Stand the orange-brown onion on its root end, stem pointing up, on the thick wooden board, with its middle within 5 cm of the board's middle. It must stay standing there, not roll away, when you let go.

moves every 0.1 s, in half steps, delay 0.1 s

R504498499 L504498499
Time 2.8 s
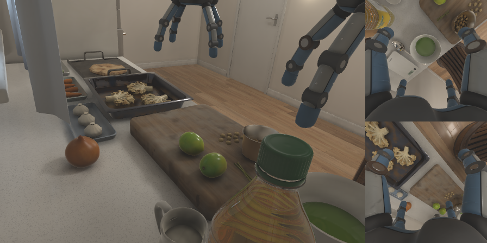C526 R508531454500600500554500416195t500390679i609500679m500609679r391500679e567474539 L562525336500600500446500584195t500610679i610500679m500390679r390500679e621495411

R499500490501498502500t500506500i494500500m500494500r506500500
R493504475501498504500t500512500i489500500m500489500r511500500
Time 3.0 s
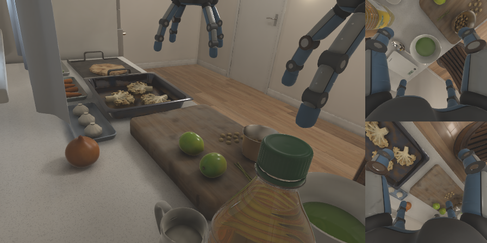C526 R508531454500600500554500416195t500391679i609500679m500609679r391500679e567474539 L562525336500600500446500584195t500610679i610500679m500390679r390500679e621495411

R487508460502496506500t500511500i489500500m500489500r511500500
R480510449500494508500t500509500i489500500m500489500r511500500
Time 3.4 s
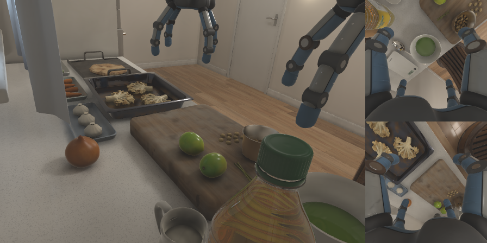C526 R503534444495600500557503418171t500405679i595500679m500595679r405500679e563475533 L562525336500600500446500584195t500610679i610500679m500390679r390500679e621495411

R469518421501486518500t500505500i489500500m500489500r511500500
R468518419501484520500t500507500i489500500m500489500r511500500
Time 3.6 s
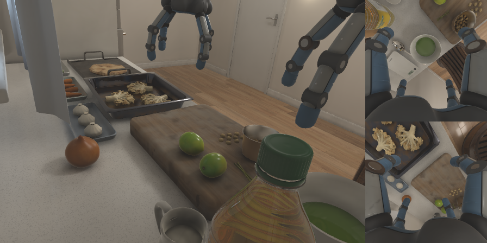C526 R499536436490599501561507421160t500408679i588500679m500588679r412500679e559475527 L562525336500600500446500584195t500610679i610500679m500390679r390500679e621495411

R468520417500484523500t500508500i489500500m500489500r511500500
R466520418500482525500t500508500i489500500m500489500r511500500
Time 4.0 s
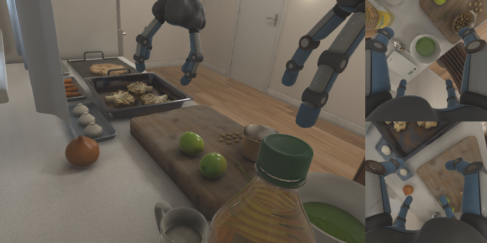C526 R490541418474597500569518430137t500417679i575500679m500574679r426500679e553476514 L562525336500600500446500584195t500610679i610500679m500390679r390500679e621495411

R463524423500482525500t500509500i488500500m500488500r512500500
R462526425500482525500t500509500i488500500m500488500r512500500
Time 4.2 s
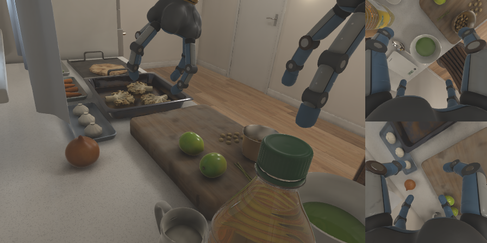C526 R486544409467594498572524436125t500423679i568500679m500568679r432500679e551477508 L562525336500600500446500584195t500610679i610500679m500390679r390500679e621495411

R460532428500482523500t500510500i488500500m500488500r512500500
R457534431500484523500t500511500i489500500m500489500r511500500
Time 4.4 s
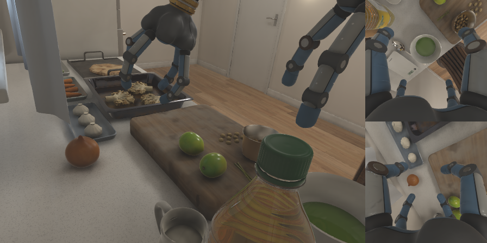C526 R481547401459591496575531441112t500429679i561500679m500561679r439500679e549478502 L562525336500600500446500584195t500610679i610500679m500390679r390500679e621495411

R458536437499486521500t500512500i494500500m500494500r506500500e493522448
R458538443498486517500t500512500i496500500m500496500r504500500e493518448
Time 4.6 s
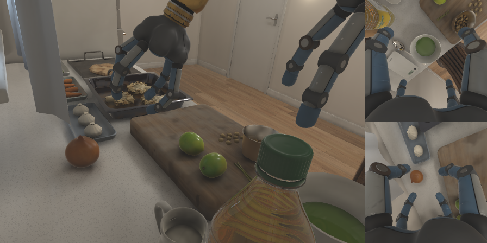C526 R475551393453588494575536445099t500436679i554500679m500554679r446500679e547481496 L562525336500600500446500584195t500610679i610500679m500390679r390500679e621495411

R461536453500488515500t500502499i497500499m500497499r503500499e495522452
R463534462499492513500t500508498i486500496m500486496r514500496
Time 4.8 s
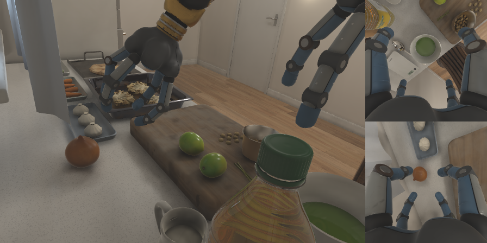C526 R470556387449586492576540449089t500443679i552500679m500552679r448500679e546482490 L562525336500600500446500584195t500610679i610500679m500390679r390500679e622495411

R468530471498496509500t500504500i500500499m500500499r500500499
R472528479t500505499i495500499m500495499r505500499
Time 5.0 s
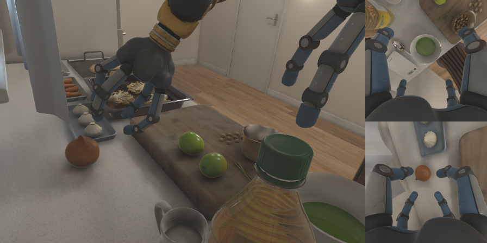C526 R466560383446584490576543451081t500445678i546500677m500546677r454500677e546484485 L562525336500600500446500584195t500610679i610500679m500390679r390500679e622495411

R476524481t500501501i507500502m500507502r493500502
R480520489
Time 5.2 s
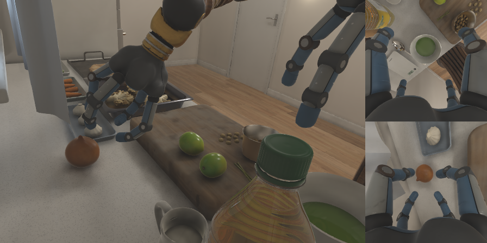C526 R462563381446583490576543451079t500448678i547500677m500547677r453500677e546487481 L562525336500600500446500584195t500610679i610500679m500390679r390500679e622495411

R488512493
hold
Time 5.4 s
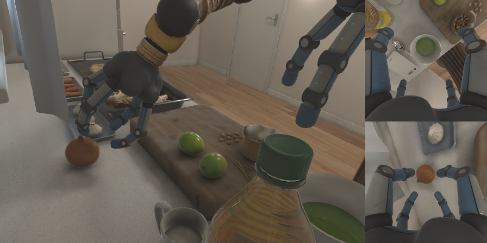C526 R460565379446583490576544451083t500448679i551500679m500551679r449500679e546488478 L562525336500600500446500584195t500610679i610500679m500390679r390500679e622495411

hold
hold
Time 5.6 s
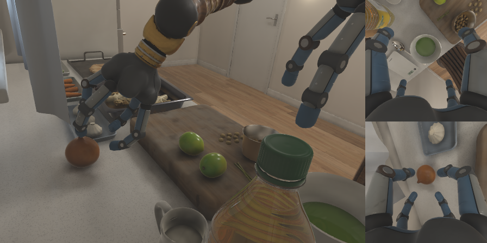C526 R460566379445583490576544451084t500448679i551500679m500551679r448500679e546488478 L562525336500600500446500584195t500610679i610500679m500390679r390500679e622495411

hold
hold
hold
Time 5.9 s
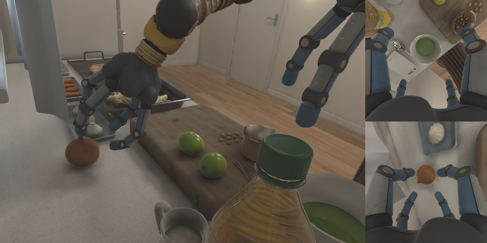C526 R460566379445583490575544451084t500448679i552500679m500552679r448500679e546488478 L562525336500600500446500584195t500610679i610500679m500390679r390500679e622495411

R506496498
hold
hold
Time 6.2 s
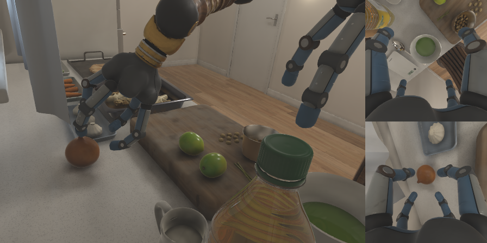C526 R460566379445583490576544451084t500448679i552500679m500552679r448500679e546488478 L562525336500600500446500584195t500610679i610500679m500390679r390500679e622495411

hold
R491516496
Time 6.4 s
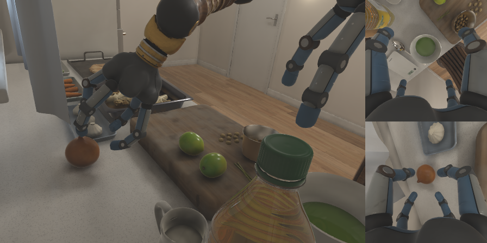C526 R460565379445583490575544451084t500448679i552500679m500552679r448500679e546488478 L562525336500600500446500584195t500610679i610500679m500390679r390500679e622495411

R478534494
R473542491
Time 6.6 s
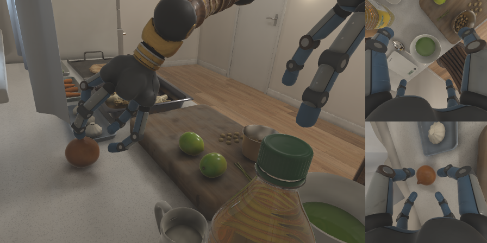C526 R458568379445583490576544451084t500448679i552500679m500552679r448500679e546489477 L562525336500600500446500584195t500610679i610500679m500390679r390500679e622495411

R473540493501498502500
R480534495
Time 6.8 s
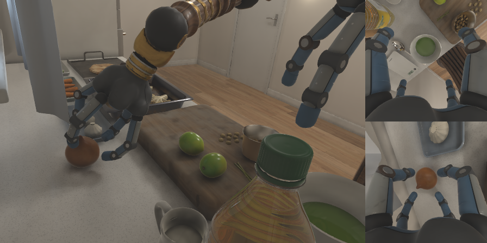C526 R454573378446583490576543451084t500448679i552500679m500552679r448500679e547492473 L562525336500600500446500584195t500610679i610500679m500390679r390500679e622495411

R487522497
R495510497e501502479
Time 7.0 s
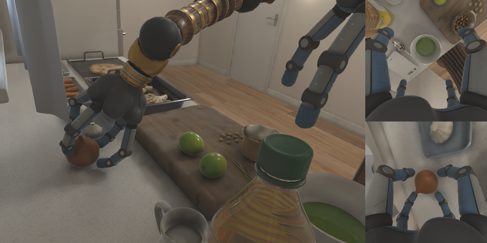C526 R452577377445583490576544452084t500448679i552500679m500552679r448500679e547494470 L562525336500600500446500584195t500610679i610500679m500390679r390500679e622495411

Re500498485
hold
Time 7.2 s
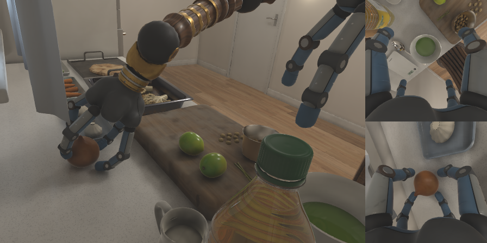C526 R451578377445583489576544452084t500448679i552500679m500552679r448500679e547494469 L562525336500600500446500584195t500610679i610500679m500390679r390500679e622495412

R502496501
hold
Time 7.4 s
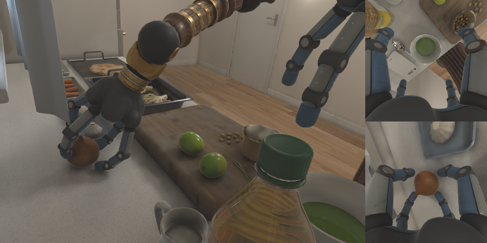C526 R451578377445583489576544452084t500448679i552500679m500552679r448500679e547494469 L562525336500600500446500584195t500610679i610500679m500390679r390500679e622495412

hold
Rt500506500i495500500m500495500r505500500
R504496499
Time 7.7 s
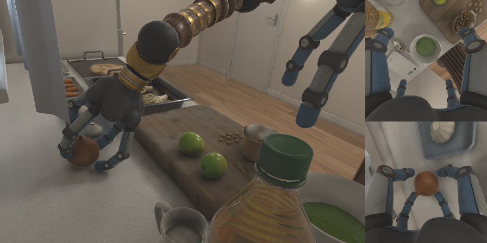C526 R451578377445583489576544452084t500448679i552500679m500552679r448500679e547494469 L562525336500600500446500584195t500610679i610500679m500390679r390500679e622495411

Rt500506500i495500500m500495500r505500500
Rt500506500i495500500m500495500r505500500
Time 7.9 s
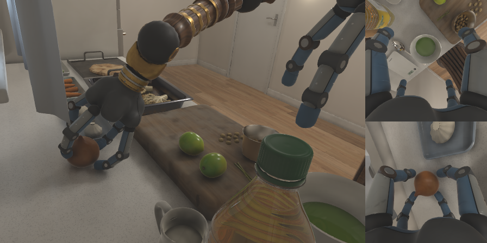C526 R451578377445583489576544452076t500452679i548500679m500548679r452500679e547494469 L562525336500600500446500584195t500610679i610500679m500390679r390500679e622495411

Rt500505500i495500500m500495500r505500500
Rt500505500i495500500m500495500r505500500
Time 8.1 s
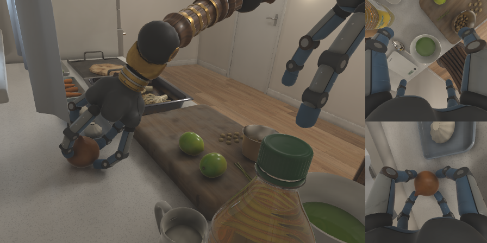C526 R451578377445583489576544452071t500455679i546500679m500546679r454500679e547494469 L562525336500600500446500584195t500610679i610500679m500390679r390500679e622495411

Rt500506500i500500499m500499500r505500500
Rt500500499i501500500r505500500
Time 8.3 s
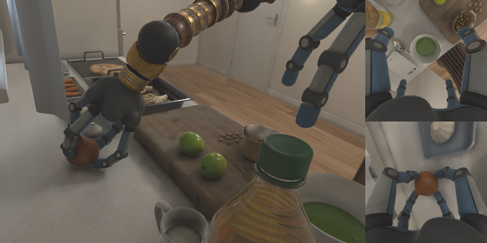C526 R451578377445583489576544452066t500458679i544500679m500544679r457500679e547494469 L562525336500600500446500584195t500610679i610500679m500390679r390500679e622495411

Rt500503499i495500499m500495499r503500499
Rt500508497i487500497m500487496r509500497
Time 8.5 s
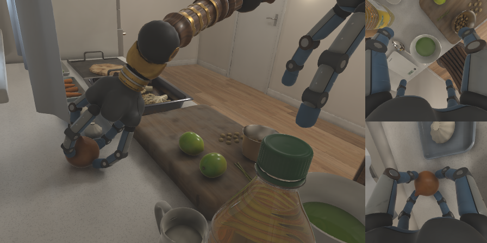C526 R451578377445583489576544452067t500459679i545500679m500545679r459500679e547494469 L562525336500600500446500584195t500610679i610500679m500390679r390500679e622495411

Rt500513495i481500493m500481493r515500493
Rt500513495i480500493m500480493r517500493
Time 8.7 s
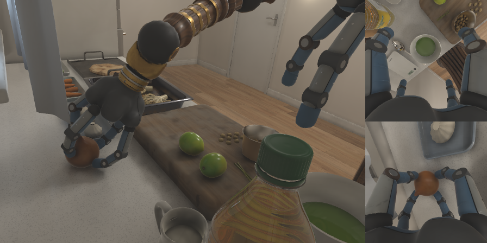C526 R451578377445583489576544452064t500460679i543500679m500543679r459500679e547494469 L562525336500600500446500584195t500610679i610500679m500390679r390500679e622495411

R513492501500498500500m501480493
R525482502500494500500r516501494
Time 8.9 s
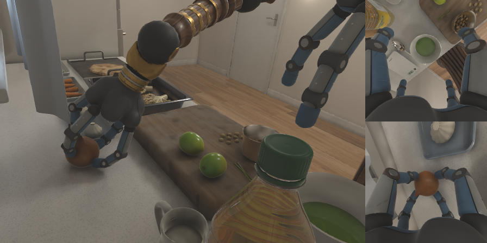C526 R451578377445583489576544452063t500460679i543500679m500543679r460500678e547494469 L562525336500600500446500584195t500610679i610500679m500390679r390500679e622495411

R538468504500486500500
R552454507500478500500
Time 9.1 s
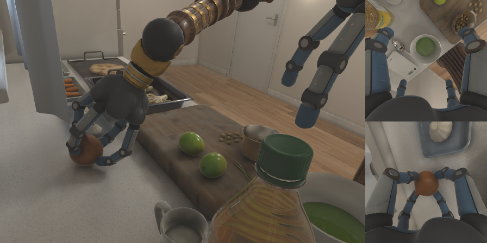C526 R454576377445583487577544455063t500460679i543500679m500543679r460500678e547493472 L562525336500600500446500584195t500610679i610500679m500390679r390500679e622495411

R559448511500472500500
R560448515500468500500
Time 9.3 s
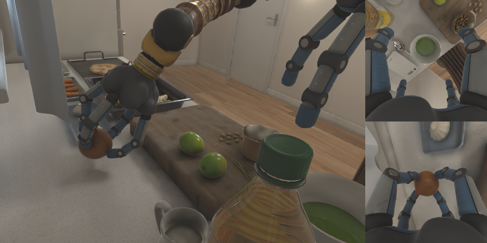C526 R460571378446583482581545462063t500460679i543500679m500543679r460500678e547491479 L562525336500600500446500584195t500610679i610500679m500390679r390500679e622495412

R556450516499464498500
R552454517499462498500e504468563
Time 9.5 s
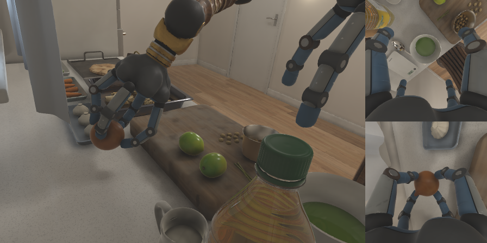C526 R467565380449582476585545473063t500460679i543500679m500543679r460500678e547489488 L562525336500600500446500584195t500610679i610500679m500390679r390500679e622495411

R551458520499462498500
R549458522499464498500
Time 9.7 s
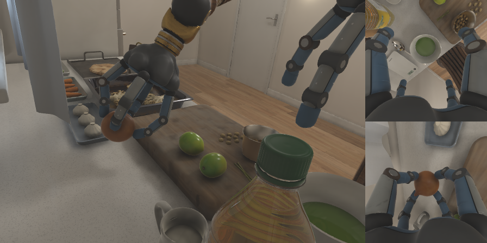C526 R472561382453583469588545485063t500460679i543500679m500543679r460500678e548485495 L562525336500600500446500584195t500610679i610500679m500390679r390500679e622495411

R549460522499464498500
R549464522500462500500
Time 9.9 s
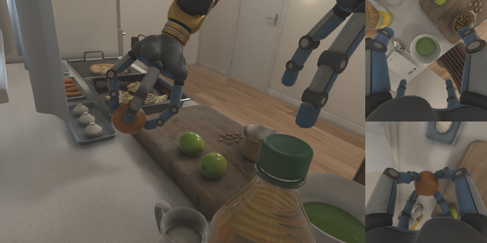C526 R478557384458583463590544497063t500460679i543500679m500543679r460500678e550482503 L562525336500600500446500584195t500610679i610500679m500390679r390500679e621495411

R550468524500462500500
R550470524499462498500
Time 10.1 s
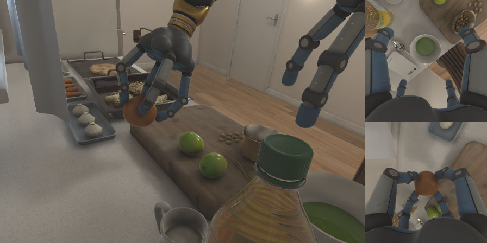C526 R483553386463583457589545510063t500460679i543500679m500543679r460500678e551479509 L562525336500600500446500584195t500610679i610500679m500390679r390500679e621495411

R554476525499464498500
R556482524499464498500e517488539
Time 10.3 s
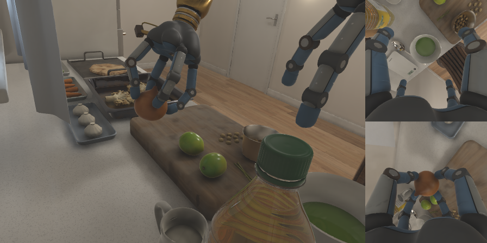C526 R489551389470583453587545522063t500460679i543500679m500543679r460500678e553477515 L562525336500600500446500584195t500610679i610500679m500390679r390500679e621495411

R559488526499462498500
R563496527499462498500
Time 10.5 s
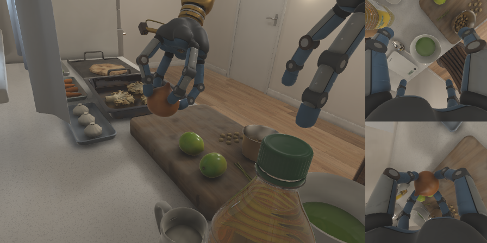C526 R495549392476583449583544534063t500460679i543500679m500543679r460500678e555476520 L562525336500600500446500584195t500610679i610500679m500390679r390500679e621495411

R564508524499464498500i481501493m502481493r516502494
R562518523500466500500e520524528
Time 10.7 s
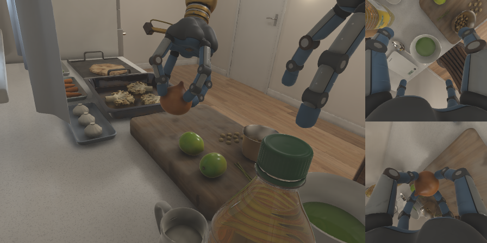C526 R502550395484583446577544545063t500460679i543500679m500543679r460500678e558476525 L562525336500600500446500584195t500610679i610500679m500390679r390500679e621495411

R557528518500470500500e515524519
R547532514499478498500e511526510
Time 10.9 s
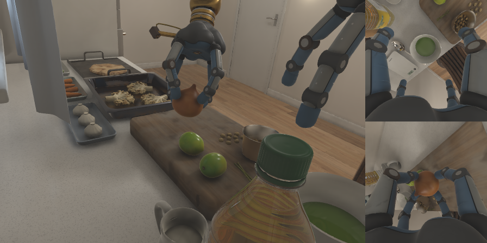C526 R509552397490583445571545555063t500460679i543500679m500543679r460500678e560478528 L562525336500600500446500584195t500610679i610500679m500390679r390500679e621495411

R536528509499484498500
R526524505499488498500
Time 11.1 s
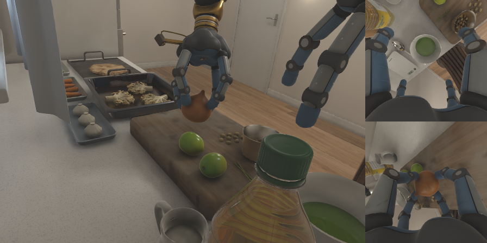C526 R514556399495583444567544560063t500460679i543500679m500543679r460500678e562480530 L562525336500600500446500584195t500610679i610500679m500390679r390500679e621495411

R518516504500492500500
R509506502
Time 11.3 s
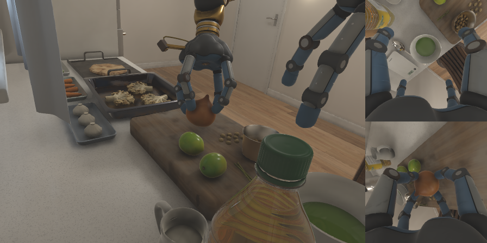C526 R516559399498583444564544562063t500460679i543500679m500543679r460500678e563483531 L562525336500600500446500584195t500610679i610500679m500390679r390500679e621495411

hold
hold
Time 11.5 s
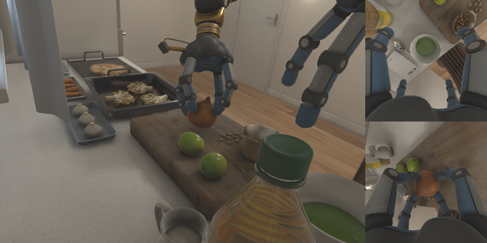C526 R516560399498583444564544563063t500460679i543500679m500543679r460500678e563484531 L562525336500600500446500584195t500610679i610500679m500390679r390500679e621495411

R502512499502500499500
R502528499
